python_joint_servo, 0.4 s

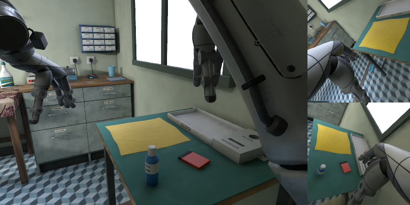R joints 15 13 -26 140 0 -115 32, 482 -185 251, 0 0 -100, 100 0 0, 104, tips 9 -10 133, 25 112 135, 7 113 135, -11 113 131. L joints 12 16 -29 124 -1 -96 36, 535 161 169, 0 0 -100, -100 0 0, 104, tips 9 10 133, 25 -112 135, 6 -113 135, -11 -113 131. Torso joints 855. Base. Camera 127 -159 320, 95 17 -28, 18 -98 0
right.servo_j([0.261, 0.234, -0.447, 2.446, -0.008, -2.009, 0.563])
right.gripper.move(0.104)
right.move_thumb(0.009, -0.010, 0.133)
right.move_index(0.025, 0.112, 0.135)
right.move_middle(0.007, 0.113, 0.135)
right.move_ring(-0.011, 0.113, 0.131)
left.servo_j([0.217, 0.276, -0.511, 2.172, -0.020, -1.678, 0.627])
left.gripper.move(0.104)
left.move_thumb(0.009, 0.010, 0.133)
left.move_index(0.025, -0.112, 0.135)
left.move_middle(0.006, -0.113, 0.135)
left.move_ring(-0.011, -0.113, 0.131)
torso.move(0.855)
base.move(0.000, 0.000, 0.000)

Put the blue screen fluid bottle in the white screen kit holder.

right.servo_j([0.262, 0.233, -0.447, 2.444, -0.009, -2.009, 0.563])
left.servo_j([0.218, 0.276, -0.509, 2.170, -0.018, -1.676, 0.627])
base.move(0.030, 0.058, -0.097)
